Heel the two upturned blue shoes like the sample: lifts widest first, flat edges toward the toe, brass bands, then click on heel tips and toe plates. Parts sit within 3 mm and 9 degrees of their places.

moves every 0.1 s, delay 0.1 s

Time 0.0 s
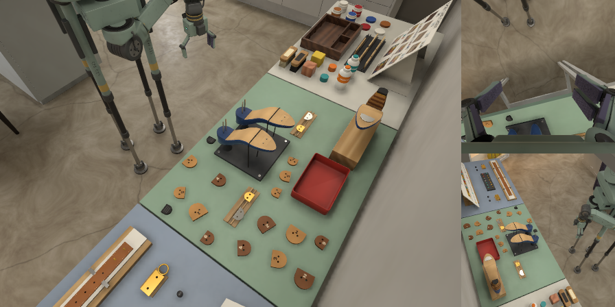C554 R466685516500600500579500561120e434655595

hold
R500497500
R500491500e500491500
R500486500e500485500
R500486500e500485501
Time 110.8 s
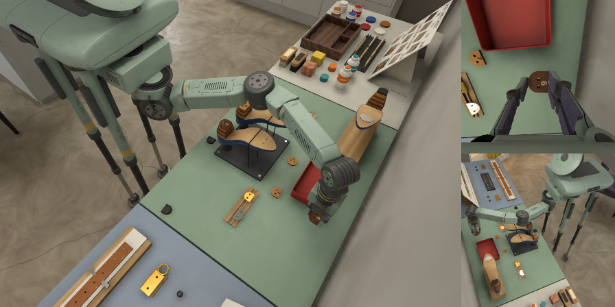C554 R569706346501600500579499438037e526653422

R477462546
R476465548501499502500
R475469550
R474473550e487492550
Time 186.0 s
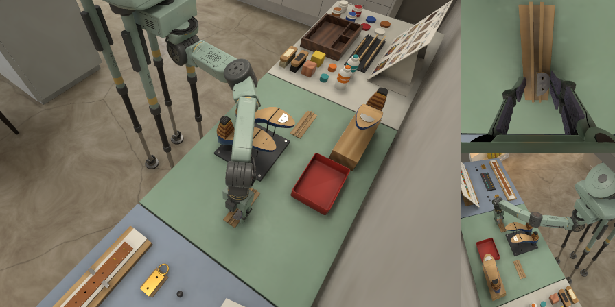C554 R509726352500600500583500444046e510658443

hold
R500498501
R500496500
R500494500
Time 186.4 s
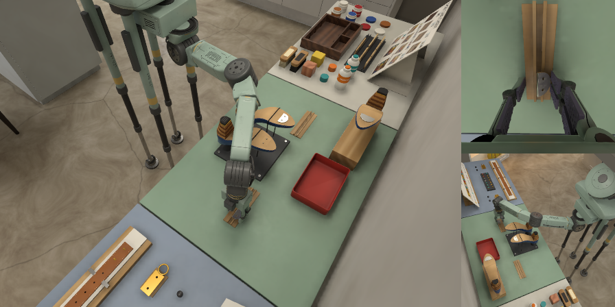C554 R508726353500600500582500443046e511657443

R500495499
R504495498
R506496496
R505498497
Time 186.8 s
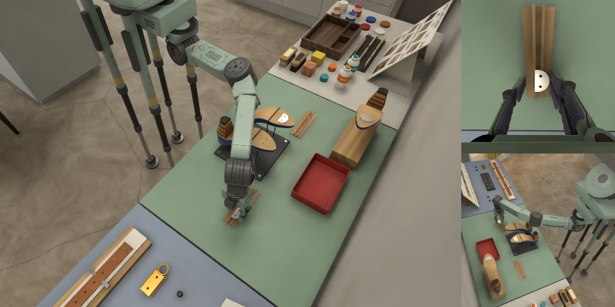C554 R509724352500600500582500443046e510656443

hold
hold
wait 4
R500501499500501500500
R500503499500501500492
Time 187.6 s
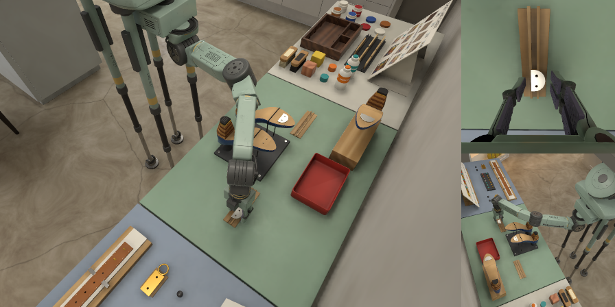C554 R510723352500600500582500443046e509657442

R500504500
R500504500
hold
R500501500
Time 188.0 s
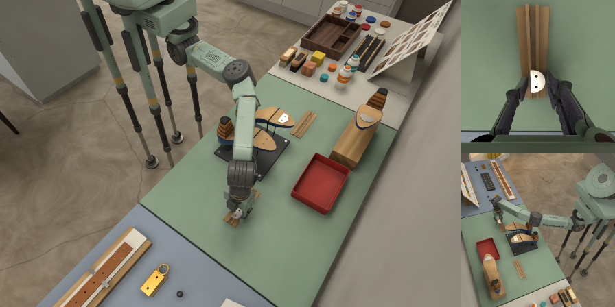C554 R510724351500600500582500443038e509658442

R500500500500500500481
hold
hold
hold
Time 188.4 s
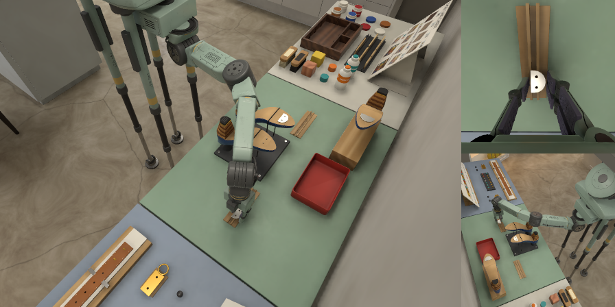C554 R509725352499600500582501443027e509658442

hold
hold
hold
R502500499499500499490
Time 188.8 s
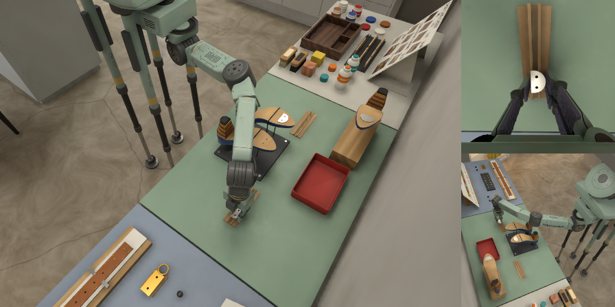C554 R509725352499600501582501443027e509658442

hold
hold
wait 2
R504494501
R505486504
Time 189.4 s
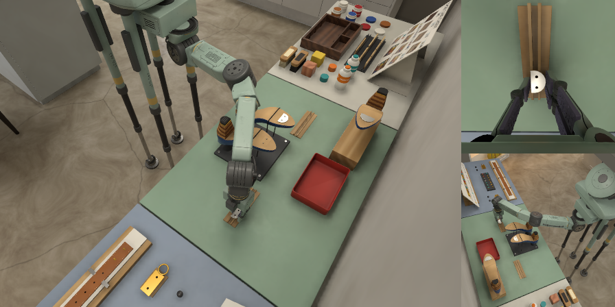C554 R509725352500600500582500443027e510658442

R506471511
R506460517
R510451522
R512449526
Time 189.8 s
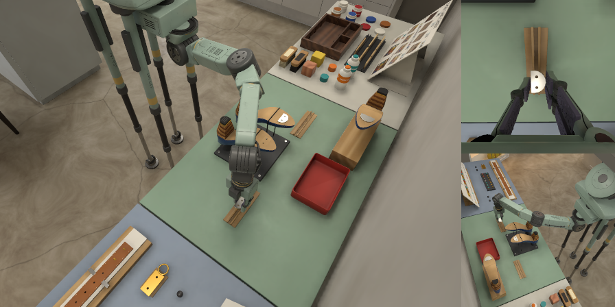C554 R512711357500600499582499443027e513651447

R514448531
R515451535e515477531
R518459539e518484534
R520466544e522490538
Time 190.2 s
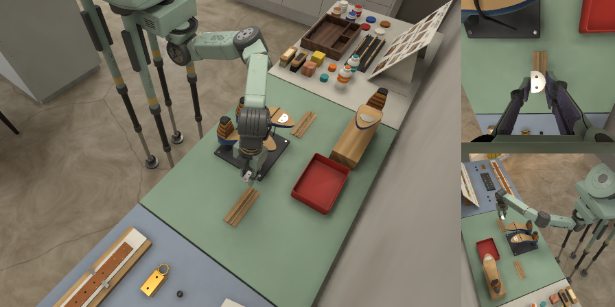C554 R518690371501600499582499443027e518639459

R520476544e522496539
R519485541501499501500e519497537
R515494531
R509499520
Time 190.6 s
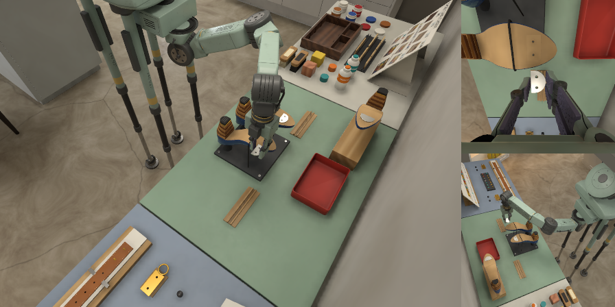C554 R526681389500600499582499443027e527635477

R504500510
R501500503
hold
hold
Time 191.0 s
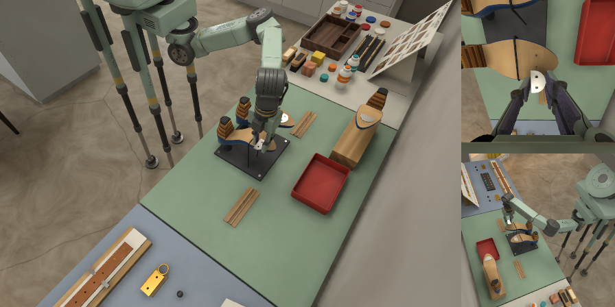C554 R527681392500600500582500443027e528635482

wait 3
R504501505
R508502511
R511503517500501500500
R512504518
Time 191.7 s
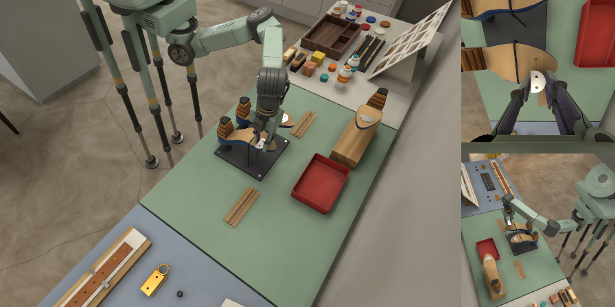C554 R529681394500600500582500443027e529635484

R508506513
R504506505
R501506501
R500505500
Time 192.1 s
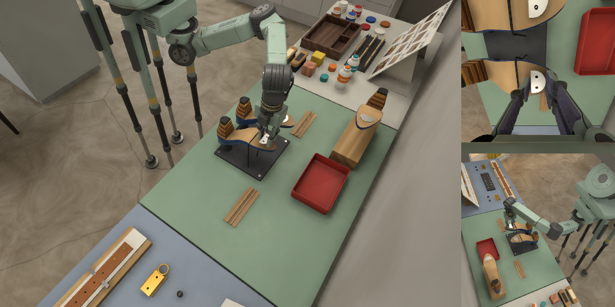C554 R532684400500600500582500443027e531635490

R500503500
hold
hold
R500501500500500500510
R500501500500500500506
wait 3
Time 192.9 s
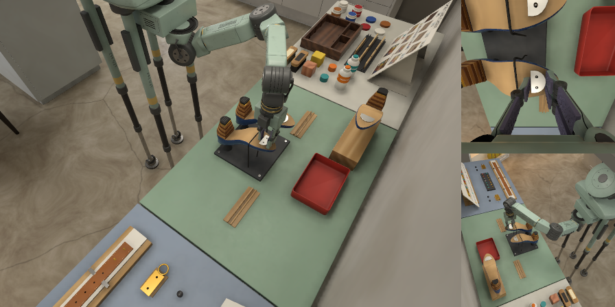C554 R532685400500600500582500443027e531636490

hold
R500500500
hold
R499498500
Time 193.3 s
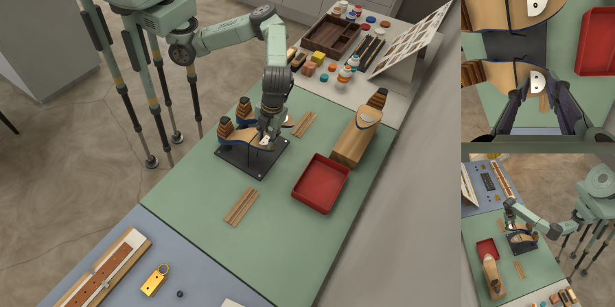C554 R532685400500600500582500443033e531636490

R498494501
R498493501
hold
R500499500
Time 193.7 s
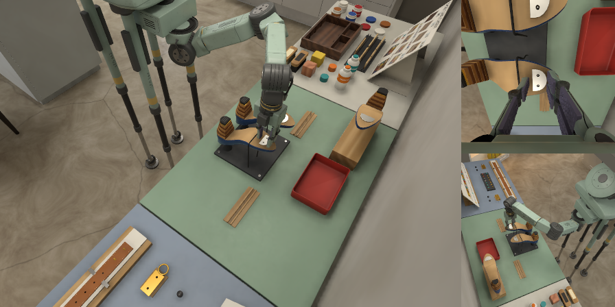C554 R531683400500600500582500443033e531635490

R500500500500500500479
hold
hold
hold
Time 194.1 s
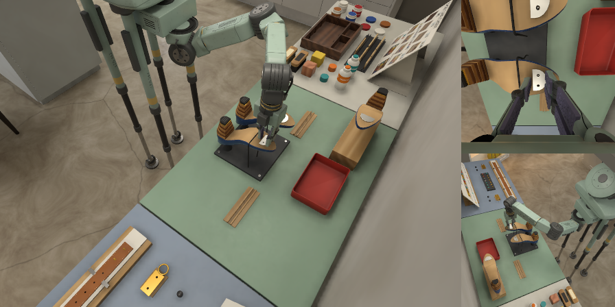C554 R531683400500600500582500443021e531635490

hold
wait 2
R500503500
R500507500
hold
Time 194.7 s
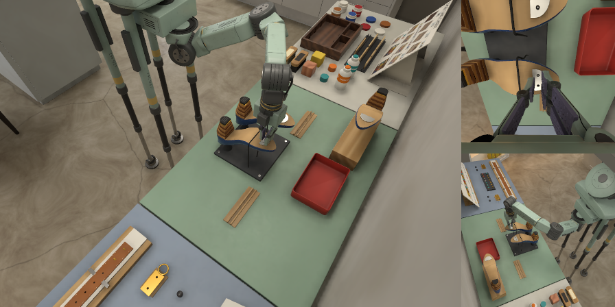C554 R531683400500600500582500443012e531635490

hold
R500506500
R500509500
R500511500
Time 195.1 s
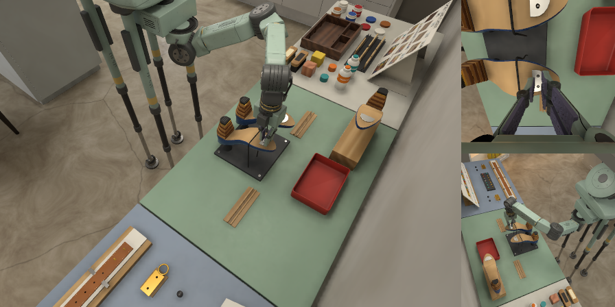C554 R531684400500600499582499443012e531635490

R501513500
hold
R501511500
R501508500
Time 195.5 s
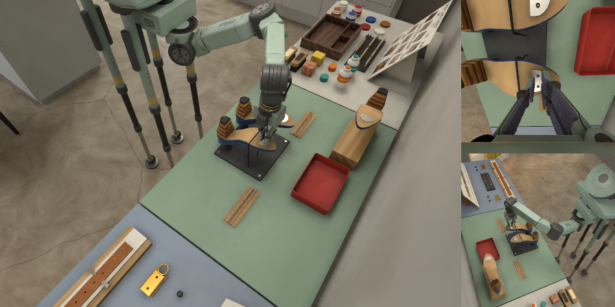C554 R531684400501600499582499443012e531635490

R501504500
R501503500
hold
hold
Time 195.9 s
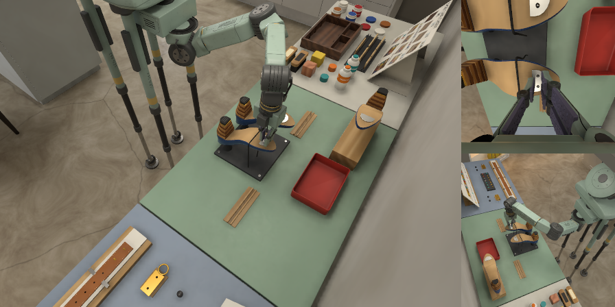C554 R531684400500600500582500443011e531635490

R500497500
R500490500501500500539
R500478500
R500468500
R500462500
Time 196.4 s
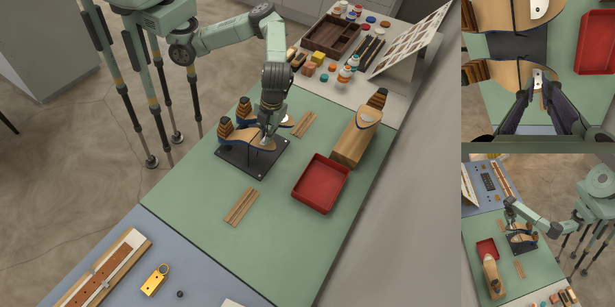C554 R531680400500600500582500443016e530633489

R500463500
R500471500
R499480500
R500490500
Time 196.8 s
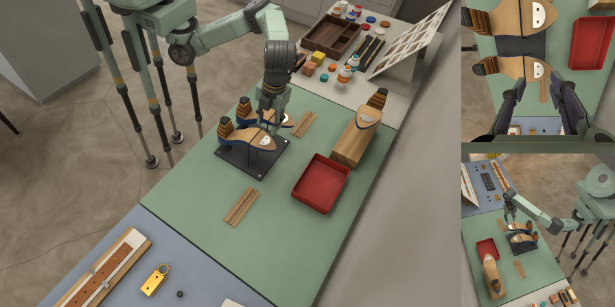C554 R531665400500600500582500443050e526628487

hold
hold
hold
hold
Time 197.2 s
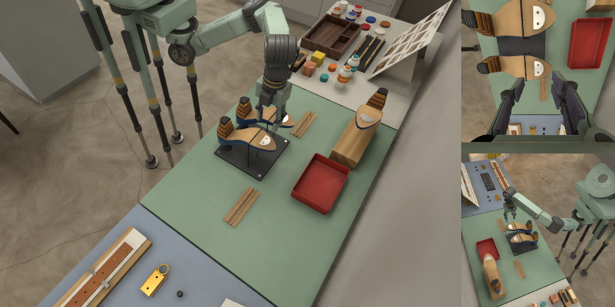C554 R531662400500600500582500443050e525627486

hold
hold
hold
hold
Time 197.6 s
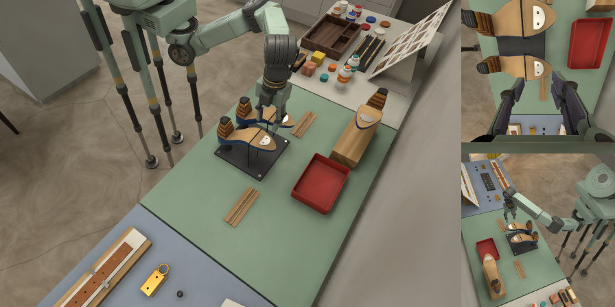C554 R531662400500600500582500443050e525627486

hold
hold
hold
hold
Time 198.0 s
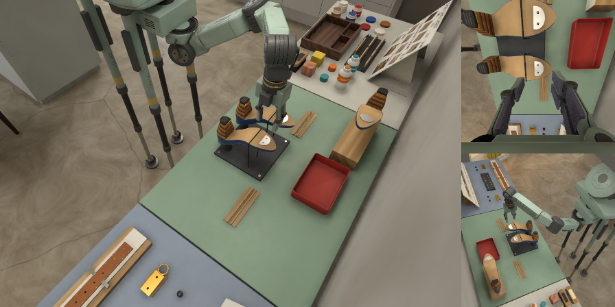C554 R531662400500600500582500443050e525627486

done
